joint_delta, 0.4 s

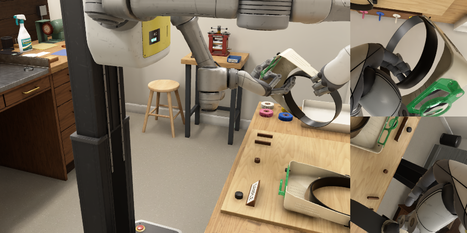R joints 88 29 -79 63 134 -99 158, 627 1 1148, -33 75 -57, -61 -63 -49, 8, tips 16 35 133, 17 71 135, 7 47 77, -11 43 69. L joints 21 18 -69 114 -66 -97 -61, 504 112 1151, 65 61 46, -73 33 59, 66, tips 12 -9 134, 27 -90 135, 8 -93 136, -11 -47 60. Torso joints 881. Base. Camera 571 -1009 1466, -33 85 -40, 93 36 0

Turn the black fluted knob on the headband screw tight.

R499495501488505492502514t498487501i500503501m500500502r500500501 L500504498503500505503485t506453489i496525496m498524494r500500500 B500500500
